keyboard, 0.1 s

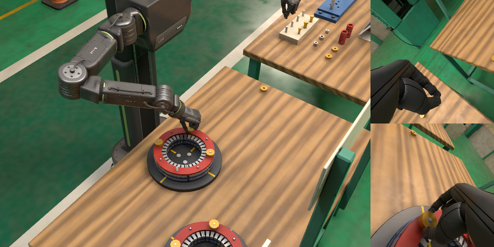R 12 1093 1022, 0 100 0, 98 0 20, 12, tips 8 22 104, 14 56 105, 6 38 52, -8 36 47, -19 35 43. L 413 934 1505, 0 100 0, -58 0 82, 0, tips 12 -33 103, 16 -42 105, 5 -37 57, -8 -34 51, -18 -34 46. Base. Camera 1172, -1 72 69, 100 1 0

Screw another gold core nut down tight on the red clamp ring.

R> e1 x12
